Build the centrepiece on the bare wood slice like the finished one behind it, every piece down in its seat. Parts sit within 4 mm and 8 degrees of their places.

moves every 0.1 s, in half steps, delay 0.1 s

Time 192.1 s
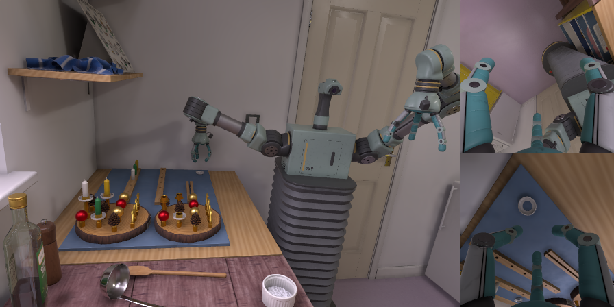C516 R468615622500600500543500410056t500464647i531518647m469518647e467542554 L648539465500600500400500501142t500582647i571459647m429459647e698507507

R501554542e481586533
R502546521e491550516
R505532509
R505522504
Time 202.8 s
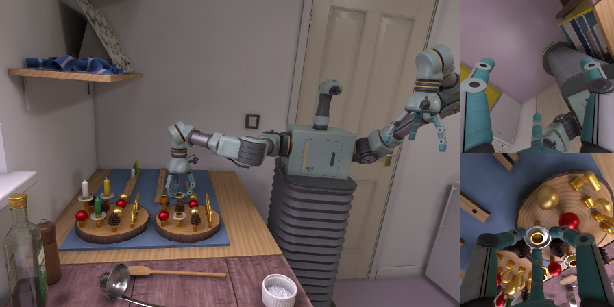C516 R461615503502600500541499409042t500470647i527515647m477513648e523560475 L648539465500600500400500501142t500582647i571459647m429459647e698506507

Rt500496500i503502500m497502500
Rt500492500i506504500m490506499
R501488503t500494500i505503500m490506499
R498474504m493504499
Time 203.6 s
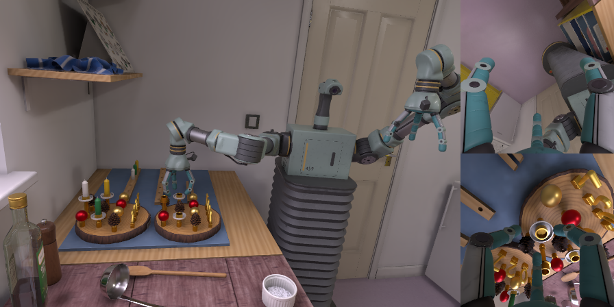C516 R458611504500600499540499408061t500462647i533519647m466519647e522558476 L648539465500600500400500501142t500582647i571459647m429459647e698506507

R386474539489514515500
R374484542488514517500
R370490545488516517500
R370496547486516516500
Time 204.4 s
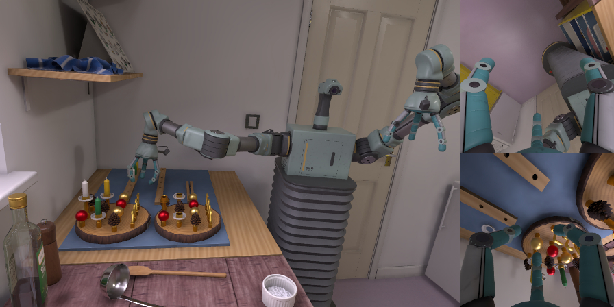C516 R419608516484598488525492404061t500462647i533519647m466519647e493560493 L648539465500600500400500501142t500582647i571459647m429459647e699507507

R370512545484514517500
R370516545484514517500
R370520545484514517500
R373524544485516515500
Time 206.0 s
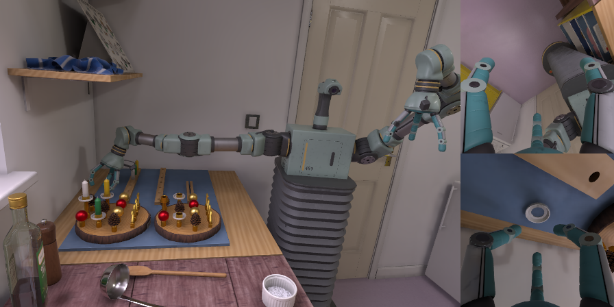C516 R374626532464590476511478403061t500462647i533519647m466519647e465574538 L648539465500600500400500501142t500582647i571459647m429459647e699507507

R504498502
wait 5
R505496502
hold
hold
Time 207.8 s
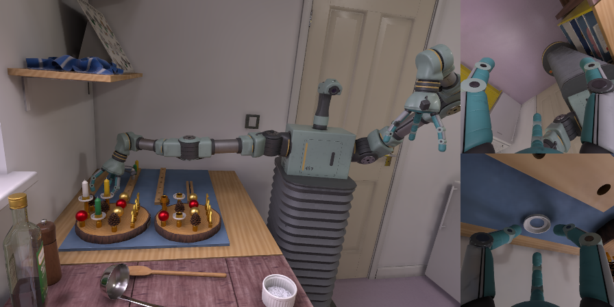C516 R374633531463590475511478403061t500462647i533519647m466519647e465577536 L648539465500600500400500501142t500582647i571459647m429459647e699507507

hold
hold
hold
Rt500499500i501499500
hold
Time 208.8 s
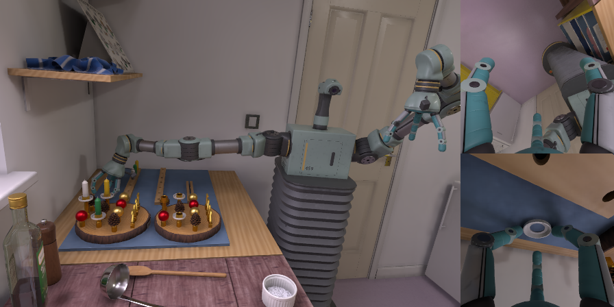C516 R374635532463590476511479403054t500464646i530518646m470517647e465578537 L648539465500600500400500501142t500582647i571459647m429459647e698507507

Rt500502500i498498499m503498499
Ri498498499m503498499
Rt500503499i497497499m504498499
hold
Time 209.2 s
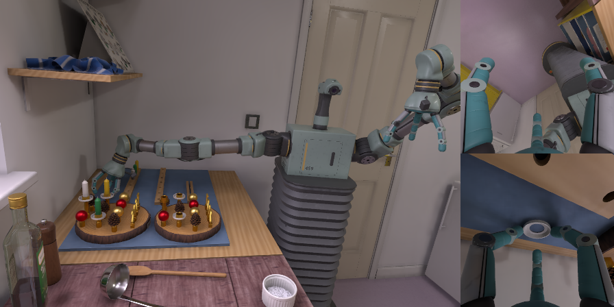C516 R374635532463590476511479403049t500465647i528517646m474515646e465578537 L648539465500600500400500501142t500582647i571459647m429459647e698507507

R503500499
hold
hold
R503500497
hold
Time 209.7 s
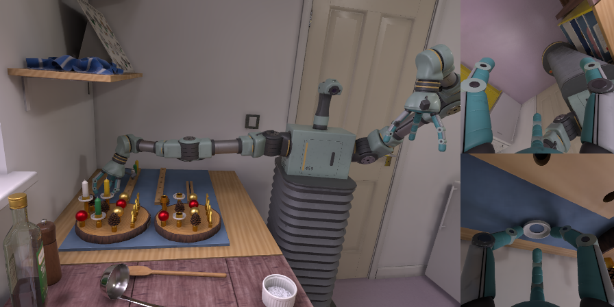C516 R374635532463590476511479403047t500465646i528517646m476514646e465578537 L648539465500600500400500501142t500582647i571459647m429459647e698507507

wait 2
R503498497
R503490497
R503480497
R504460500
R508442501
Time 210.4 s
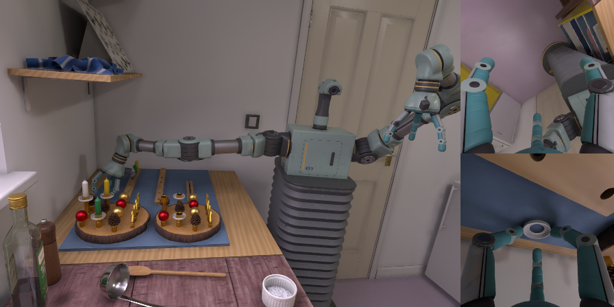C516 R374634531463590476511478403047t500466646i528517646m476514646e465578536 L648539465500600500400500501142t500582647i571459647m429459647e698507507

R520420494
R537402481
R558394467
R578396454500498500500
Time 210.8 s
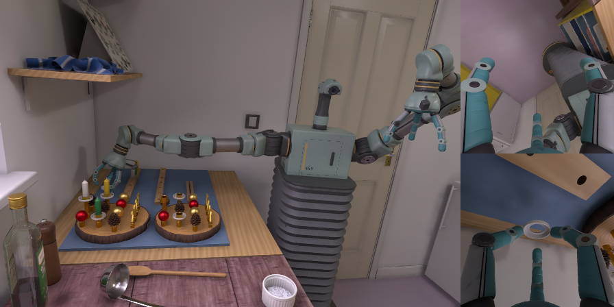C516 R377622530463590476511478403047t500466646i528517646m476514646e467574531 L648539465500600500400500501142t500582647i571459647m429459647e699507507

R592406445
R601414440500496500500
R606424438
R611432438
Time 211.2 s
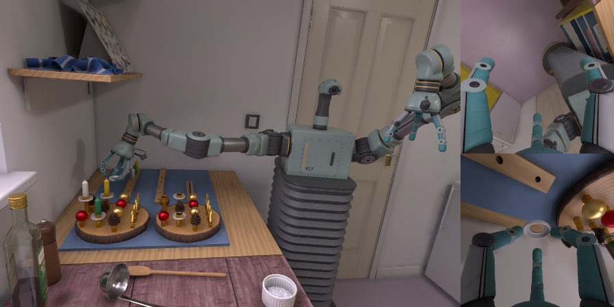C516 R391608520463590475512478403047t500466646i528517646m476514646e475568513 L648539465500600500400500501142t500582647i571459647m429459647e699507507

R614440435499498497500t500503500i498496500
R616446431499496497500
R619450430
R619454430501496498500
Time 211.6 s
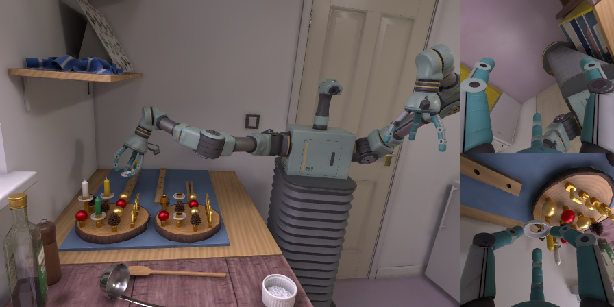C516 R408598509464590474514478403047t500466647i528517647m476514646e489562497 L648539465500600500400500501142t500582647i571459647m429459647e699507507

R619460430
R619466430501496498500
R621472429
R621478429500496500500e622492443
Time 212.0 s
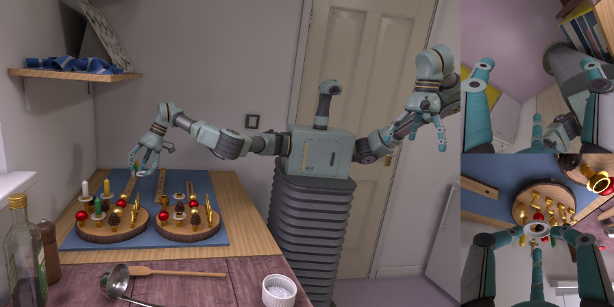C516 R426592497464590474515478404047t500466647i528517647m476514646e505557484 L648539465500600500400500501142t500582647i571459647m429459647e698506507

R615490433
R604502439
R579520456501498498500
R552536473
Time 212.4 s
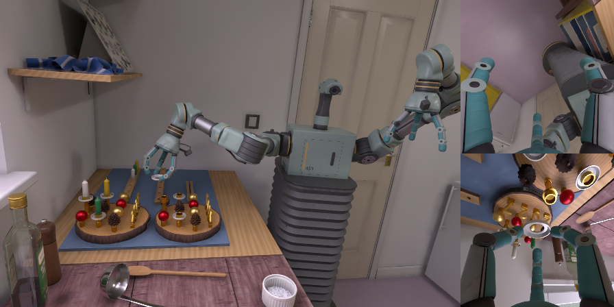C516 R443591486464590473517478404047t500466647i528517647m476514646e523557476 L648539465500600500400500501142t500582647i571459647m429459647e698506507

R527542488
R511540496
R504530502
R501520503
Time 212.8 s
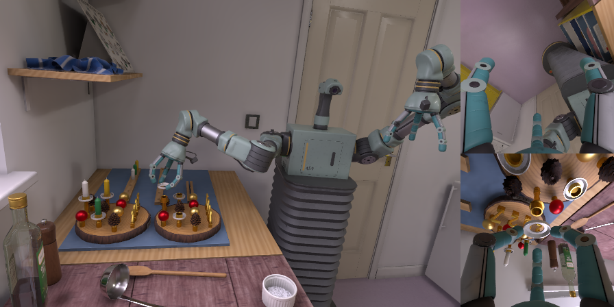C516 R448598483465590473517478404047t500466647i528517647m476514646e530563473 L648539465500600500400500501142t500582647i571459647m429459647e699506507

R501512503
hold
R501502503
hold
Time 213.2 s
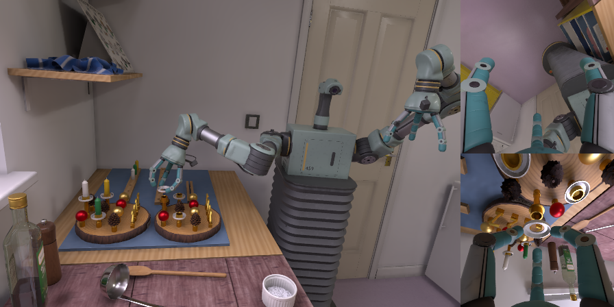C516 R448600483465590473517478404047t500466647i528517647m476514646e530565473 L648539465500600500400500501142t500582647i571459647m429459647e699506507

hold
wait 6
R501506503
R501514503
R503526503
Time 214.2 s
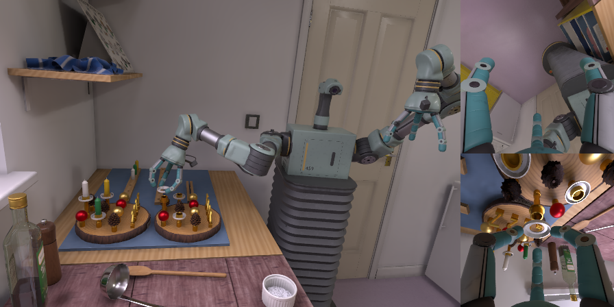C516 R448601483465590473517478404047t500466647i528517647m476514646e530566473 L648539465500600500400500501142t500582647i571459647m429459647e699506507

R503532503
R503532503
R503526503
R501516503
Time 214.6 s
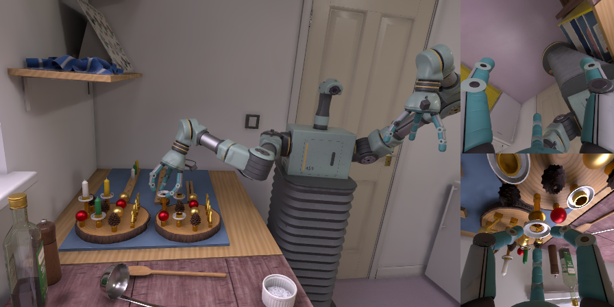C516 R448605483465590473517478404047t500466647i528517647m476514646e530570472 L648539465500600500400500501142t500582647i571459647m429459647e699506507

hold
R501500503
hold
hold
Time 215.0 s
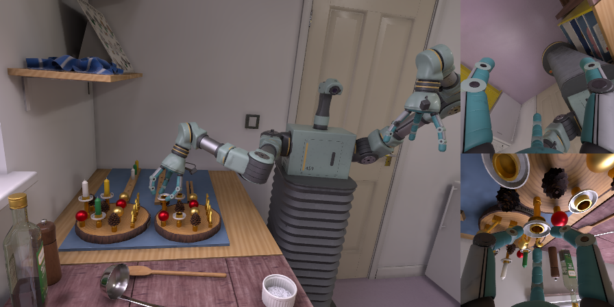C516 R448608483466590473517478404047t500466647i528517647m476514646e530572472 L648539465500600500400500501142t500582647i571459647m429459647e699506507

R501502503t500501500i498498499
R501508503t500499500i499500500
R501512503t500499500i501501500m499501500
R501510503t500497500i503501500m497502500
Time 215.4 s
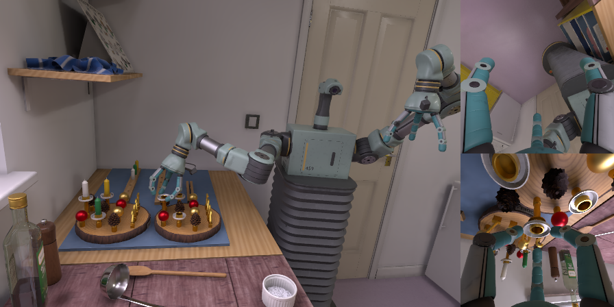C516 R448608483466590473517478404047t500465647i528517647m476514646e530573472 L648539465500600500400500501142t500582647i571459647m429459647e699506507

Rt500496500i504502500m496502500
Rt500496500i506503500m492504501
R504492502t500499500i504502500m493504501
R504482502
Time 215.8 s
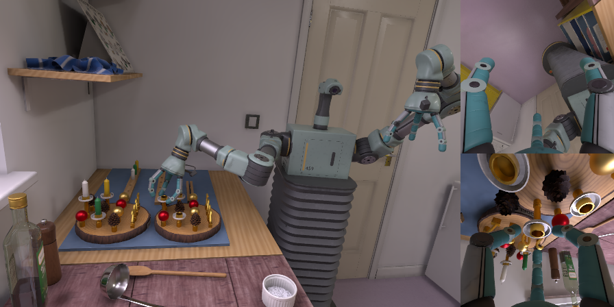C516 R448610483465590473517478404056t500461647i532519647m472516646e530574472 L648539465500600500400500501142t500582647i571459647m429459647e699506507

R501466503m497502500
R501454503
R501452503
R501460503
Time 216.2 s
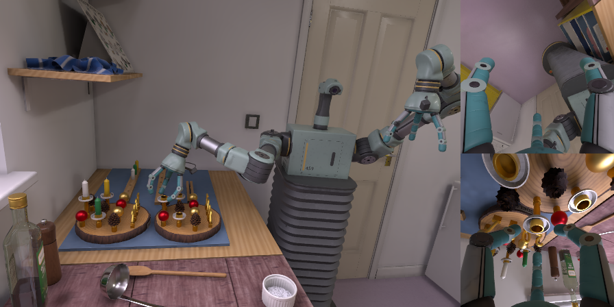C516 R448607483466590473517478404062t500461647i534520647m467519647e530571472 L648539465500600500400500501142t500582647i571459647m429459647e699506507

hold
R501486503
hold
hold
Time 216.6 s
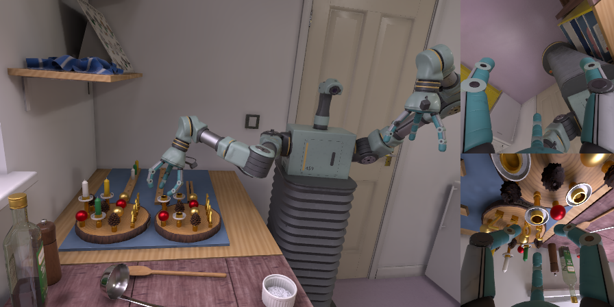C516 R448602483466590473517478404062t500461647i534520647m467519647e530567473 L648539465500600500400500501142t500582647i571459647m429459647e699506507

hold
R499488508t500505499i496497499m504498500
R494478519502500501500t500513499i489493499m510494500
R478470545503500499500t500512500i489493500m510494500
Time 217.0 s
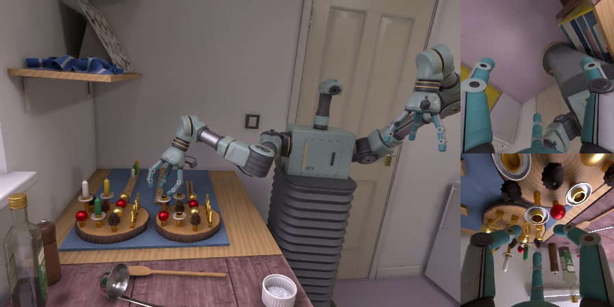C516 R448601484466590473517478404057t500464646i532519647m468518647e530567473 L648539465500600500400500501142t500582647i571459647m429459647e699506507

R462468571505500498500t500510500i490494500m510494500
R448472597508500497500t500502500i496498499m504497499
R438480615510500498500t500502500i497499500m502499500
R433486626511502496500t500502499i497498499m503499499
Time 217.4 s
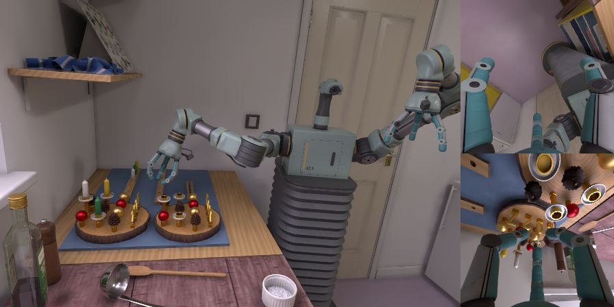C516 R442597495466591476517481403034t500475646i522512646m478512646e523560475 L648539465500600500400500501142t500582647i571459647m429459647e699506507

R430490629511502496500t500503499i496498499m503498499
R429494630511502496500t500501500i498499500m501499500
R432496629511502496500t500501500i498499499m502499499
R432500629511502496500t500499500i499500500m501500500
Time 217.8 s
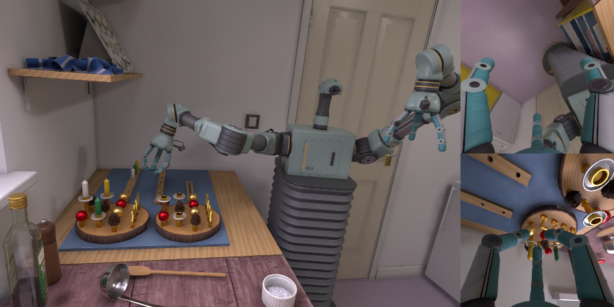C516 R431596515469593482516486402029t500477646i519511646m480511646e507553484 L648539465500600500400500501142t500582647i571459647m429459647e699506507

R432500629511502496500t500501500i498499500m502499500
R431502631510502498500i500499500m500500501
R431504631510502498500t500502500i499499500m501499500
R431506631510500498500t500499501i502501501m498501501
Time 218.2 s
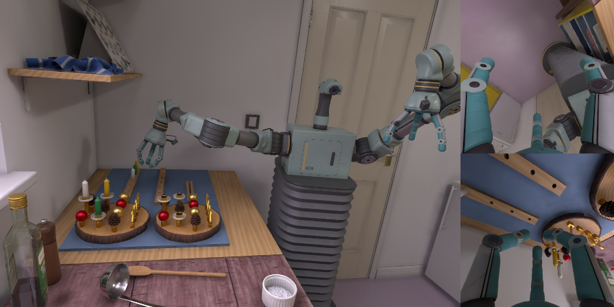C516 R420597535471595487515491401027t500478646i518510646m482511646e491551497 L648539465500600500400500501142t500582647i571459647m429459647e699506507

R432510629511500496500
R432510629511502496500
R432512629510502498500
R432514629510502498500i501501500
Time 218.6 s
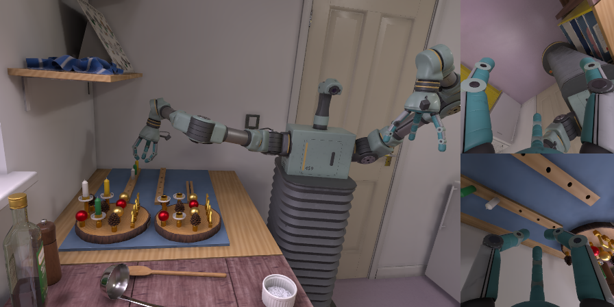C516 R409598556474596493514496401029t500477647i519511647m480512647e478552513 L648539465500600500400500501142t500582647i571459647m429459647e699506507

R432516629512502499500
R432518628512502499500
R432522628512502499500
R431526625510502498500
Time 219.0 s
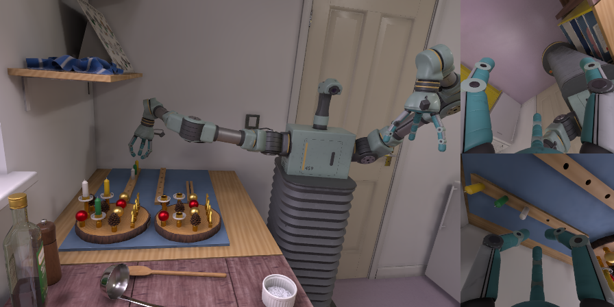C516 R399601576475597499513502401030t500477647i520512647m480512647e468556532 L648539465500600500400500501142t500582647i571459647m429459647e699507507

R434532624510500498500
R443540608508500497500
R457548586505500498500
R476550555
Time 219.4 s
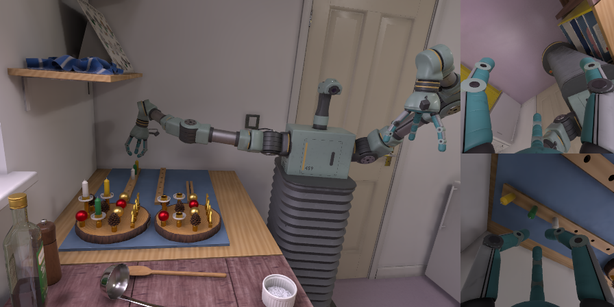C516 R388607595477597504513507401030t500477647i520512647m480512647e462564558 L648539465500600500400500501142t500582647i571459647m429459647e699507507

R490542528
R498530510
R501518503
R502510501
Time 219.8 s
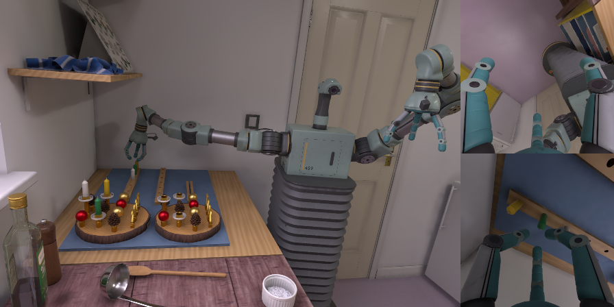C516 R386614600478597505513507401030t500477647i520512647m480512647e462568570 L648539465500600500400500501142t500582647i571459647m429459647e699507507

R503504503
hold
hold
hold
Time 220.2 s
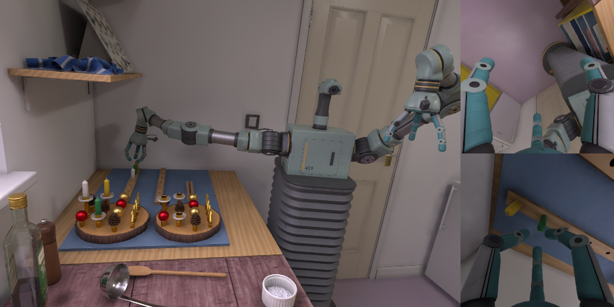C516 R386615600478597505513508401030t500477647i520512647m480512647e462568569 L648539465500600500400500501142t500582647i571459647m429459647e699507507

hold
hold
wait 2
R504498502
hold
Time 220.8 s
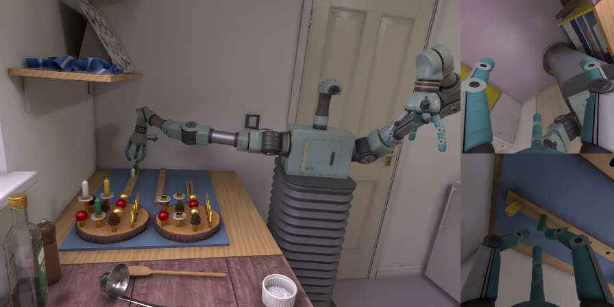C516 R386615600478597505513508401030t500477647i520512647m480512647e462568569 L648539465500600500400500501142t500582647i571459647m429459647e699507507

hold
hold
R504496502
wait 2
R504504502
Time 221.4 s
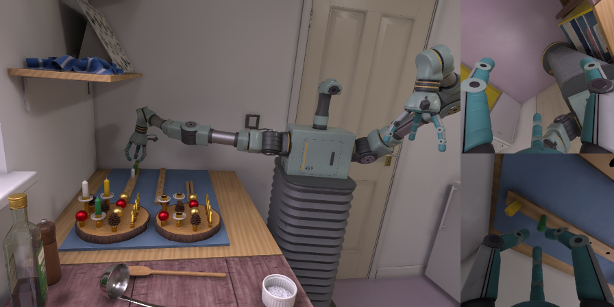C516 R386615600478597505513508401030t500477647i520512647m480512647e462568568 L648539465500600500400500501142t500582647i571459647m429459647e699507507

R502516501501500498500
R502534501
R504552502503502499500
R504562502
